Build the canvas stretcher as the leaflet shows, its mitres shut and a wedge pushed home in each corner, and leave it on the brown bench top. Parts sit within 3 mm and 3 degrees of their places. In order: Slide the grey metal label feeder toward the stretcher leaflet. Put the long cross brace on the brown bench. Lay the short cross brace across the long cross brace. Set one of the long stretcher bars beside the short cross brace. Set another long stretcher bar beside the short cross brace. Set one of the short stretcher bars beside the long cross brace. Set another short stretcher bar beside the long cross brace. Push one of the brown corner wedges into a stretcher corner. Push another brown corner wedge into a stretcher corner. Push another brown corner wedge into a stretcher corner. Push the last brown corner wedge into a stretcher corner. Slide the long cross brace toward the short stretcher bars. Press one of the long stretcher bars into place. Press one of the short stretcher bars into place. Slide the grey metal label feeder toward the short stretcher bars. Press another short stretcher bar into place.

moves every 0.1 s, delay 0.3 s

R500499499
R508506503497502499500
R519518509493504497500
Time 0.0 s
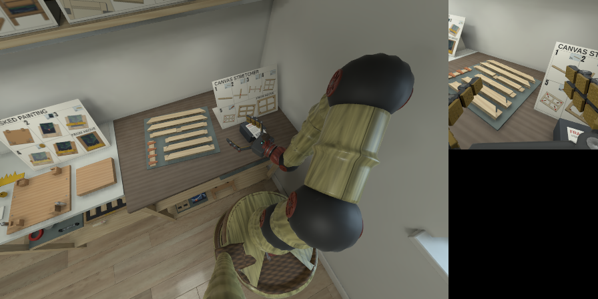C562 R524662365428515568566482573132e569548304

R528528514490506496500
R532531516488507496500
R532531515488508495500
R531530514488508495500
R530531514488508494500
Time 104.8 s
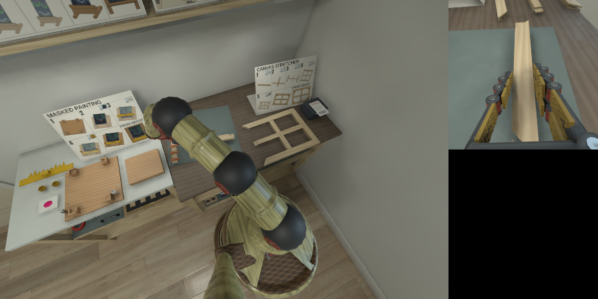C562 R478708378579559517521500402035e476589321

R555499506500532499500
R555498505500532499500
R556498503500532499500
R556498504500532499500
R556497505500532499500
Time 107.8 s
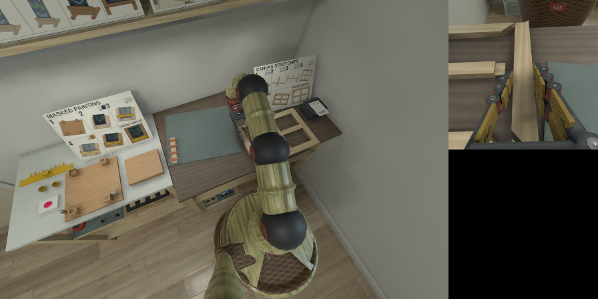C562 R542717385532559426408500460035e533602360

hold
R501500499
R501500499
R501500499
R501498499
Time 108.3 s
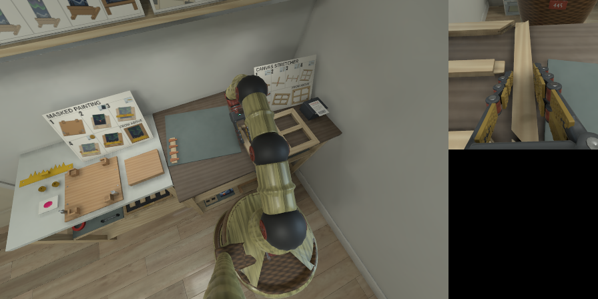C562 R542718385532559426408500460035e533604361

hold
hold
hold
hold
hold
R500499499
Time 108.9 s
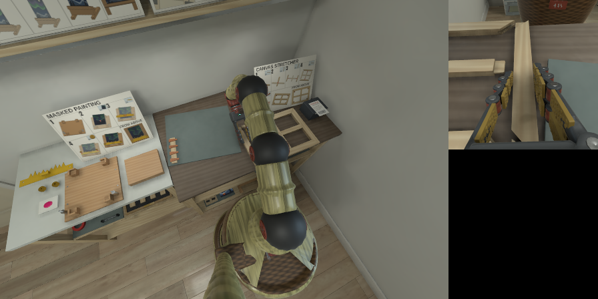C562 R542718385532559426408500460035e533604361

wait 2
R501499499
R502499500
R504499500
R507499501
R510499503
R512499504
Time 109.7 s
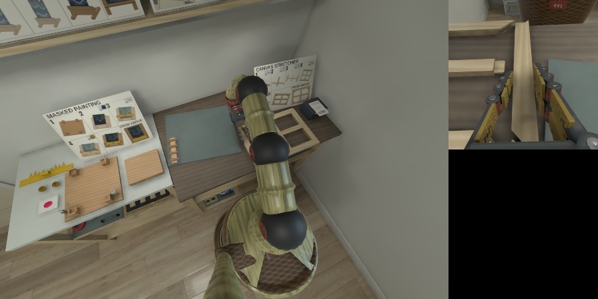C562 R542718385532558425408500460035e533604361

R513499504
R513499504
R513499504
R512499503
R509499502
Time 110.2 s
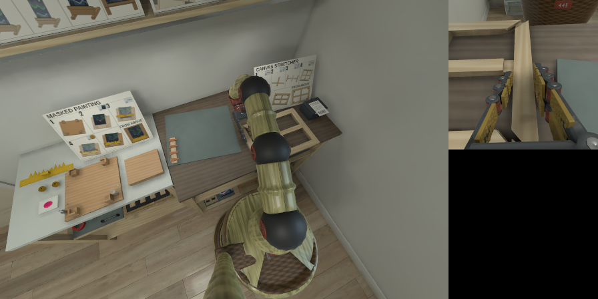C562 R547718387532558425408500461035e536605362

R505500500500500499510
R502500500500500499509
R501500499
hold
hold
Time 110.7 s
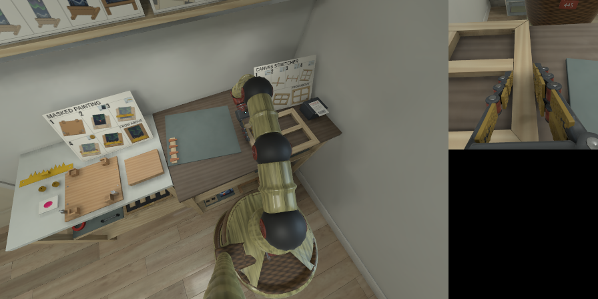C562 R551718389532558425408500461035e538607363

hold
hold
hold
R499478498
R495460497501501501500
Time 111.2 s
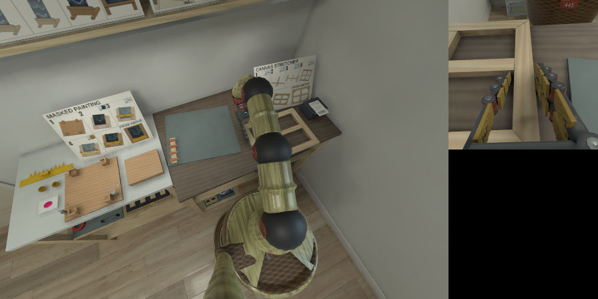C562 R551719389532558425408500461044e538607363

R480458493506509502500
R462474486509519502486
R447487482512526502500
R438494480514530502500
R434497478515532501500
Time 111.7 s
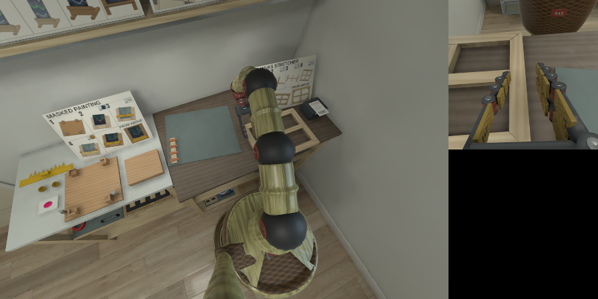C562 R546707387526562426405501468044e538596359

R433497477516532500500
R433497476515532498500
R434498476515532497500
R435498477514532496500
R435498478514531494500
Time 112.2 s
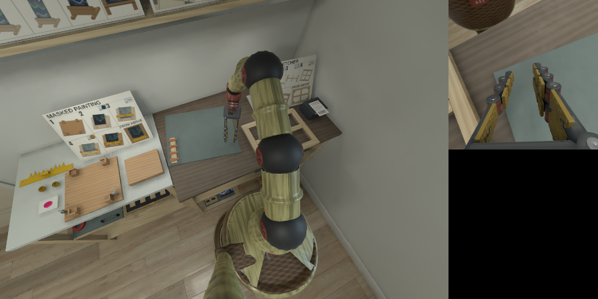C562 R515705377491580440402502517031e535575348

R435498478513530493500
R436499477512530491500
R436499478511530490500
R437499478509529490500
R439499480508527490500
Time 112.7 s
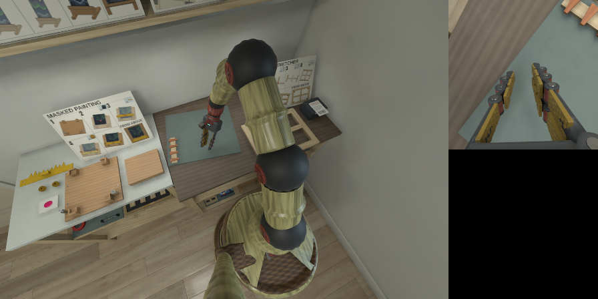C562 R482705366476592470424501565030e524558330

R443499481506526490500
R444498483505525489500
R445499483504525489500
R448503484504523490500
R457510487503519491500
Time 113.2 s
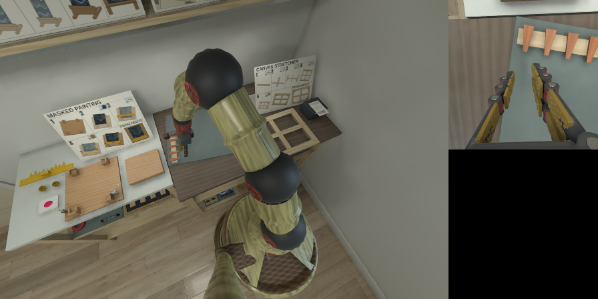C562 R452705356486599493462501593030e506553314

R472513490502513494500
R487508496501507498500
hold
hold
hold
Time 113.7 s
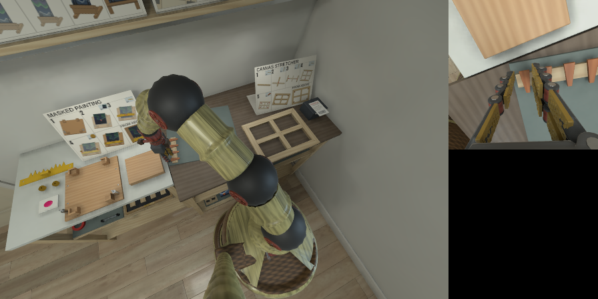C562 R431709350501600500493500600030e488561307

R501505499500498500500
R501511500500497499500
R501514500500497499500
R501511500500498500500
R502507499
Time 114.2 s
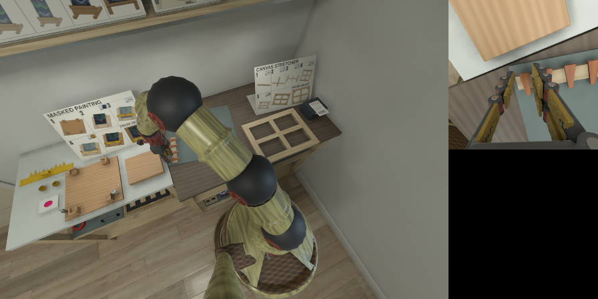C562 R430711350500600500493500600030e486562307

R502503499
R501500500
hold
hold
R501498499500500500490
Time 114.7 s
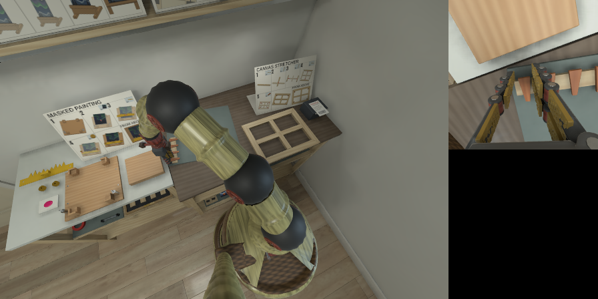C562 R430716350501600500490500600030e484566308

hold
hold
hold
hold
hold
hold
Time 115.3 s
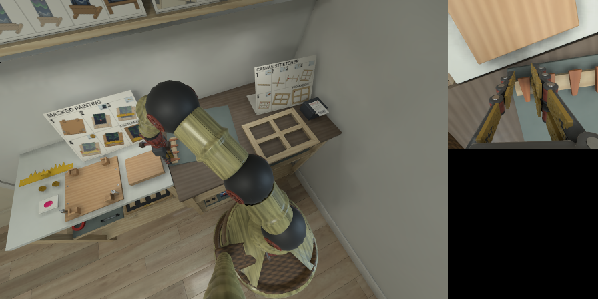C562 R430716350501600500491500600025e484566309

hold
R512487503500498500500
R524477508500496501500
R542479516500494501500
R557490520500492500500
R564499523500490500500
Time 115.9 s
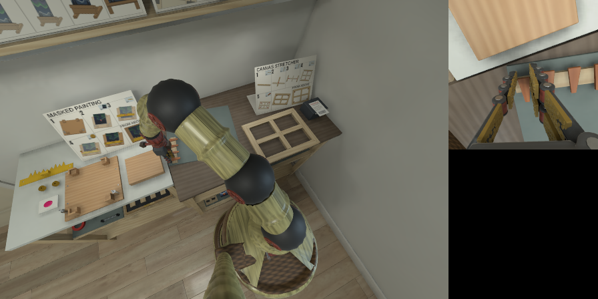C562 R433714351501600500489500599022e486565308

R564499524500490500500
R564499523500490500500
R564498523500490500500
R564497524500490500500
R565498524500490499500
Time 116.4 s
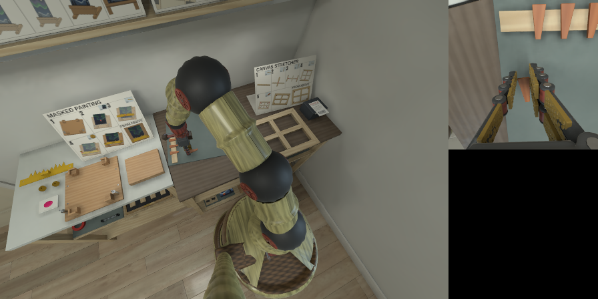C562 R461710362500600500474500597022e500557314

R564498524500490499500
R564499524500490499500
R564498525501490500500
R564498525501490500500
R564498524500490499500
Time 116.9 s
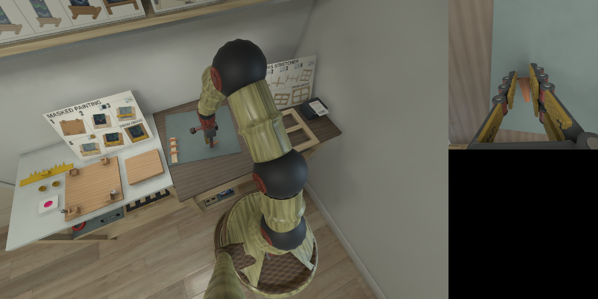C562 R492710374499600499458500591022e517553321

R564499524500490499500
R564499525500490499500
R565499525500490499500
R565499525500490499500
R564499525501490500500
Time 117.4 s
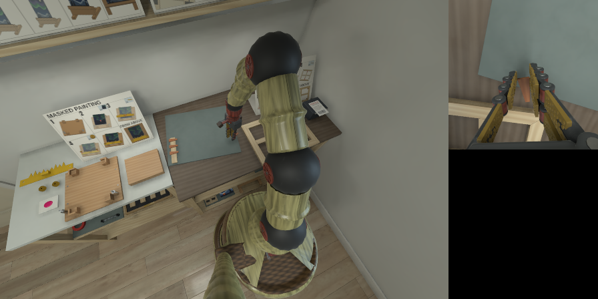C562 R524710387499600499443500582022e535554328

R564499524501490500500
R564498525501490499500
R564498525500490499500
R564498526500490499500
R564499525500490499500
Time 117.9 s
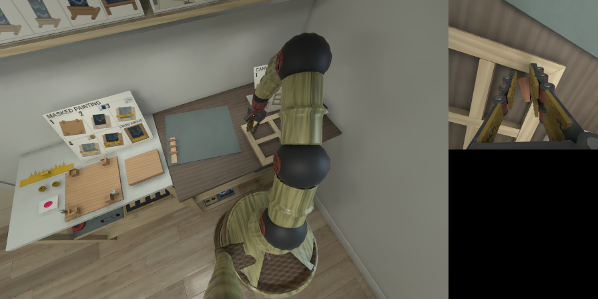C562 R555710399498600499430499571022e553557334

R563499525501490499500
R563498525501490499500
R563498525501490499500
R563499525500490499500
R560500524500490499500
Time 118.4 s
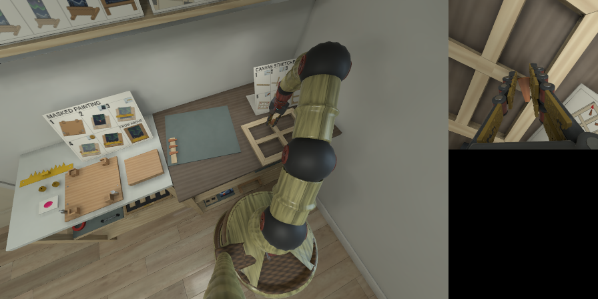C562 R587710412499600499418500558022e569565340

R547507518501492499500
R530514511501495499500
R513512504
hold
R499498500
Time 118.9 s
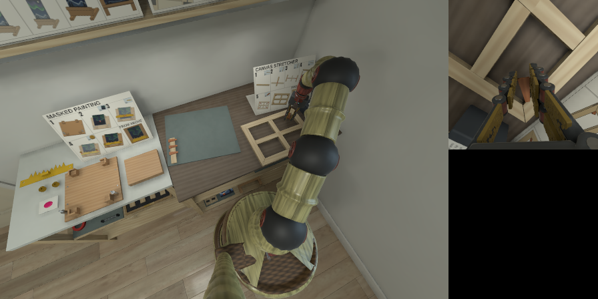C562 R615713422499600498410500544022e584577345

Re502501505
hold
hold
hold
hold
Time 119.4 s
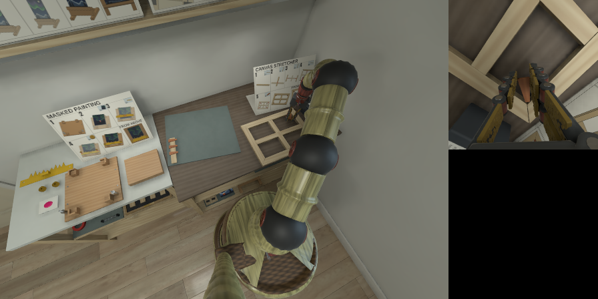C562 R618715424500600498410501543022e587581347

R498497498
R497497498
R497497498
hold
hold
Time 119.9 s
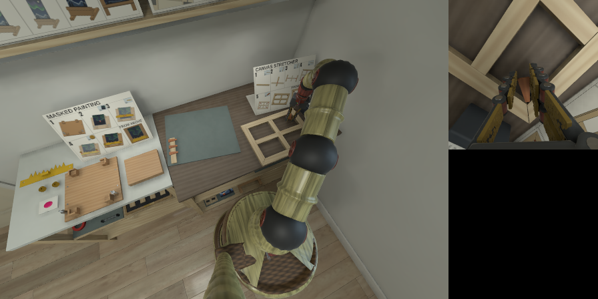C562 R617715423500600498410501543022e587581347

hold
R501497500
R502496501501500499500
R502497501
R501500499
R500503499
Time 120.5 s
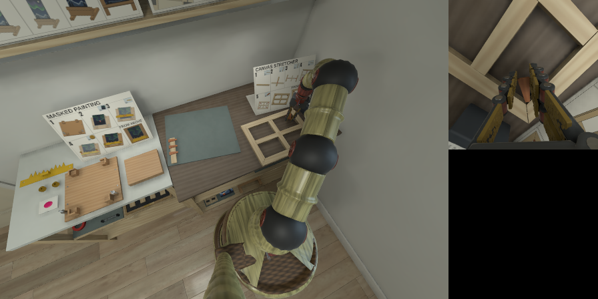C562 R617715424500600498410501543022e586581347

R500504499
R499504499
R499504498
R499504498
R499504498
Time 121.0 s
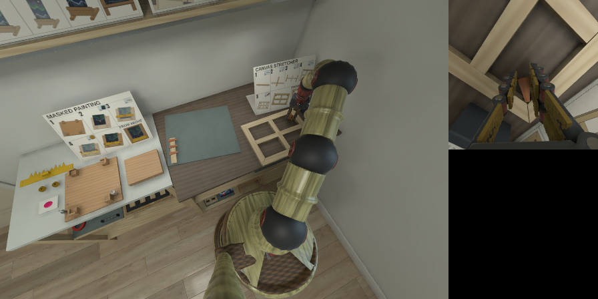C562 R618716424501600499410501543022e587581347

R499503499
R499502499
R499500499
R499500498
hold
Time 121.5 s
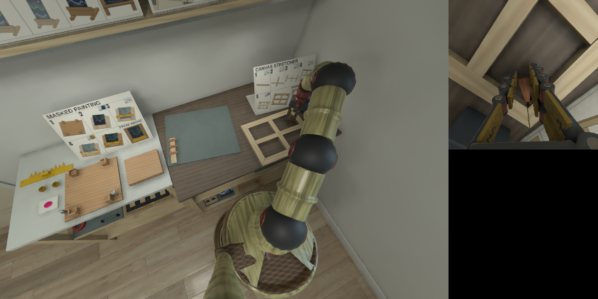C562 R618719424501600499410501543022e587583348

R499500499
R500500499
R500500499
R499498499
hold
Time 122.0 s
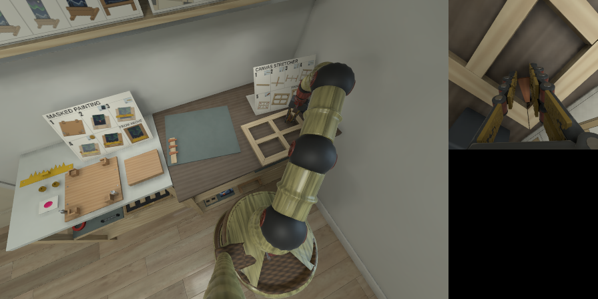C562 R617720424501600499410501543022e587584348

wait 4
R500495498
R500493498
R501493500
R500496501
R501498503
R502498505
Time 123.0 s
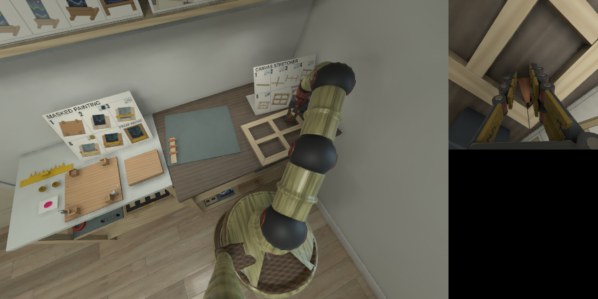C562 R618719424501600499410501543022e587583348

R503498507
R503497509
R502498505
hold
hold
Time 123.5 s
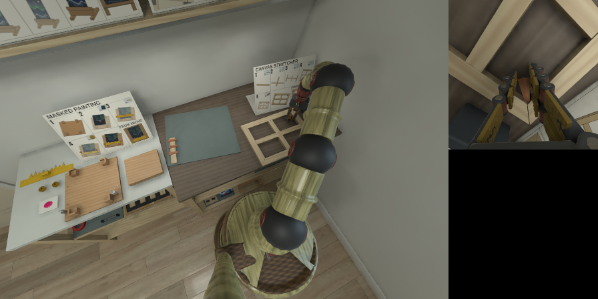C562 R619719426501600499410501543022e587585349

R499497499
hold
R499498499500500500505
hold
hold
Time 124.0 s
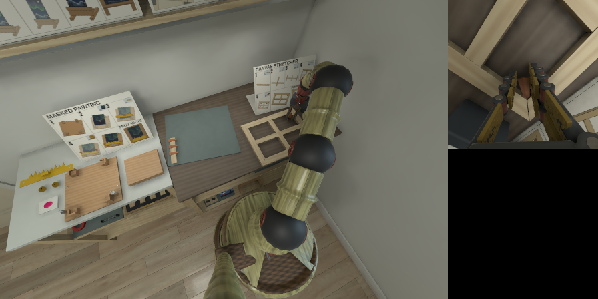C562 R619719428501600499410501543022e588586350

hold
hold
hold
R497498494
R493499486
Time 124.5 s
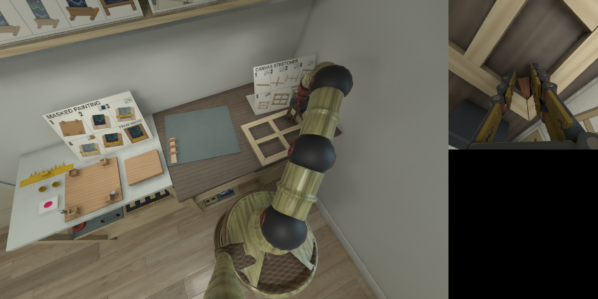C562 R619719428501600499410501543027e588586350

R495500481501498500486
R504501483502495500500
R510502488502494500500
R508501495
R503499503
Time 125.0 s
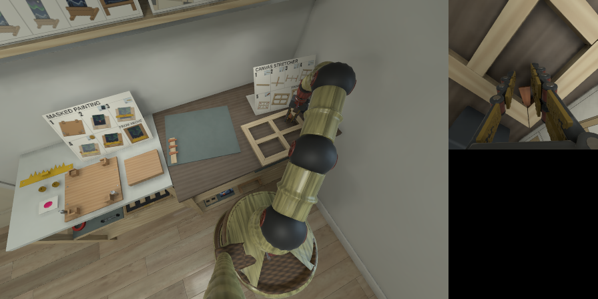C562 R618719423501600500409501542027e587583348

R502496511
R502495512
R502496509
R500498502
hold
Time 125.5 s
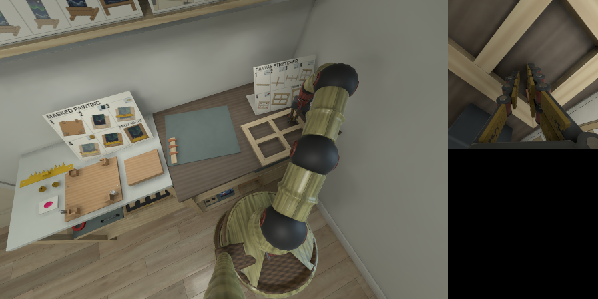C562 R621720424501600501407500538013e589583347

hold
hold
hold
hold
hold
R500499499
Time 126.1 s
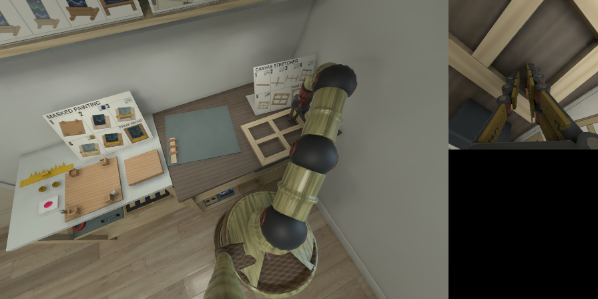C562 R622720426501600501407500538013e589585348

hold
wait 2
R498497497
R498493495
R497478495
R494463496500499500500
